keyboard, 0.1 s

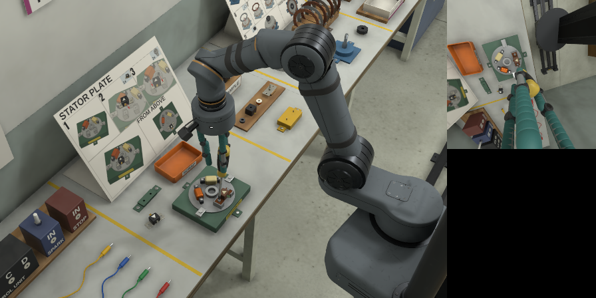R -5 1063 942, 7 100 -1, 99 -8 -10, 37. Base. Camera 1274, 0 73 68, 100 -1 0

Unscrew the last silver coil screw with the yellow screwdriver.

> d2 e12 x16
